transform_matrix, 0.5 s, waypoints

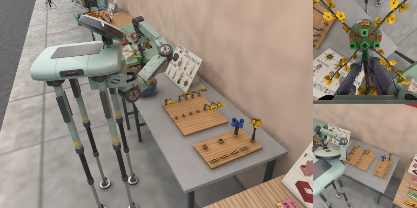R 328 496 343, 2 0 -100, -85 52 -2, 11. Base. Camera 372 -1325 1070, 1 83 -56, 99 -7 -8
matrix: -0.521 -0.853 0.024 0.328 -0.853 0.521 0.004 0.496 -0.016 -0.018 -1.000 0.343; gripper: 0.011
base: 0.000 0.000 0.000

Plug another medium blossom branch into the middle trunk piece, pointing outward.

matrix: -0.521 -0.853 0.021 0.328 -0.853 0.521 0.002 0.496 -0.013 -0.017 -1.000 0.341; gripper: 0.031
